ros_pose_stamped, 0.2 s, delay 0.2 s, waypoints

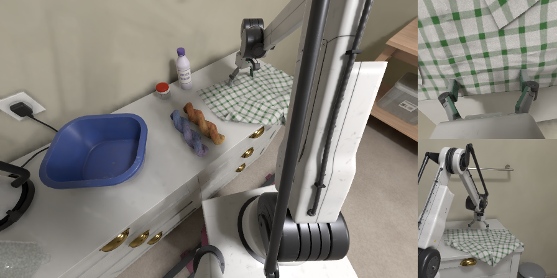R 690 -123 821, 0 0 -100, -32 95 0, 126. Camera 47 186 1386, 51 -11 -86, -21 -98 0
pose: {position: {x: 0.6902, y: -0.1229, z: 0.8210}, orientation: {x: 0.160, y: -0.987, z: 0.000, w: 0.000}}
gripper: {position: 0.1260}

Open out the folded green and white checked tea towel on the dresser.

pose: {position: {x: 0.6490, y: -0.1382, z: 0.8190}, orientation: {x: 0.160, y: -0.987, z: -0.001, w: 0.001}}
